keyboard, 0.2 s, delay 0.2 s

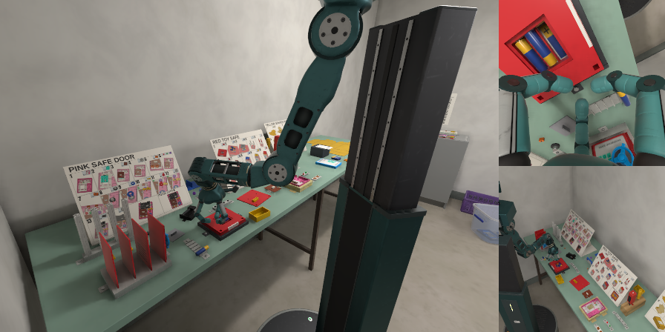R -128 505 737, 6 99 -8, -22 -7 -97, 26, tips 0 -21 136, 18 11 136, -18 11 137. Base. Camera 559, 0 35 94, 100 -1 0

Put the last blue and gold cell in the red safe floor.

> a11 f5 s34 i2 j1 x1
